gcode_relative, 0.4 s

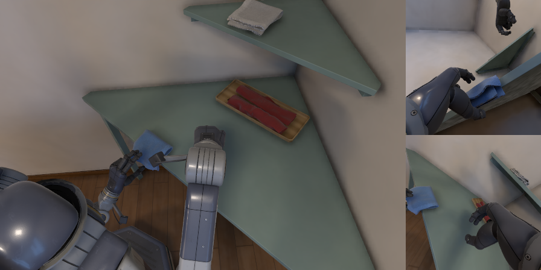R 417 -276 192, 16 7 -99, 89 42 17, 32, tips 15 23 125, 23 70 125, 6 70 125, -10 40 66, -21 39 59. L 389 -14 -13, 97 -22 -9, -9 2 -100, 80, tips 15 1 124, 24 -94 125, 7 -94 125, -10 -40 66, -22 -39 59. Base. Camera 99 -464 776, 51 30 -81, 45 -89 -5

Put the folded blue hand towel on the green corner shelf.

T2 G91 G1 X10.0 Y-2.8 Z0.6 A0.2 B-0.2 C0.2 S79.4
